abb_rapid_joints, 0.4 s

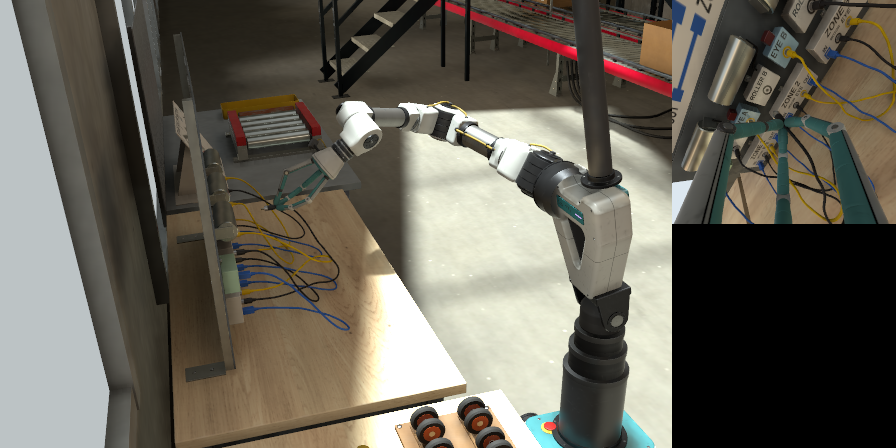R joints 127 74 -98 102 -108 56 34, 738 -375 232, 83 0 -56, -56 0 -83, 3, tips 0 -8 198, 9 3 199, -7 2 200. Torso joints 212. Base. Camera 933 1355 986, -18 -89 -43, -97 23 -7
MoveAbsJ [126.5,73.7,-98.4,101.7,-108.1,56.2,33.8], vmax, fine, tool0;
g_MoveTo 3.4;
Set_thumb [0.0,-7.7,197.9];
Set_index [8.6,2.6,199.4];
Set_middle [-7.3,2.3,199.9];
Set_torso [211.5];
Set_base [0.0,0.0,0.0];

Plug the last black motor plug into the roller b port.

MoveAbsJ [124.7,69.0,-101.0,92.5,-106.7,50.3,30.6], vmax, fine, tool0;
g_MoveTo 0.0;
Set_thumb [0.0,-6.9,198.4];
Set_index [2.5,1.3,197.2];
Set_middle [-0.3,-0.2,197.6];
